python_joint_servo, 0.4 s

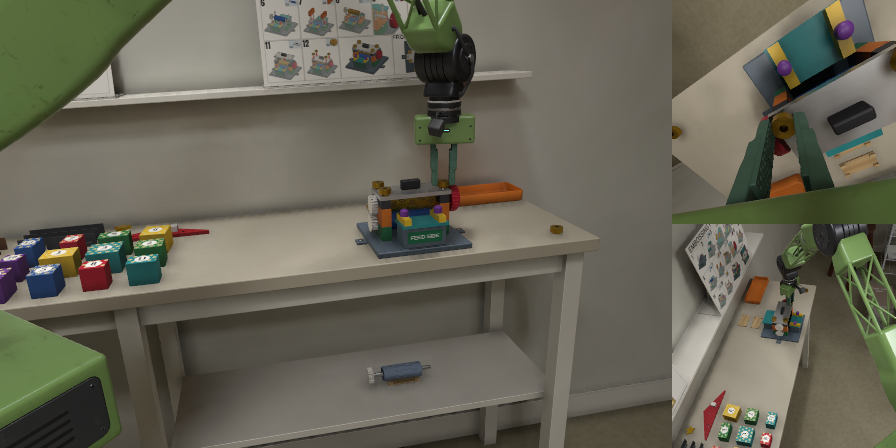R joints 7 49 90 0 41 146, 941 -115 113, 0 0 -100, -45 89 0, 22. Torso joints 681. Base. Camera -22 -498 382, 79 53 -32, 54 -84 -5
arm.servo_j([0.130, 0.863, 1.571, 0.002, 0.709, 2.544])
arm.gripper.move(0.022)
torso.move(0.681)
base.move(0.000, 0.000, 0.000)

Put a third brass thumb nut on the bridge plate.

arm.servo_j([0.130, 0.864, 1.573, 0.003, 0.705, 2.928])
arm.gripper.move(0.037)
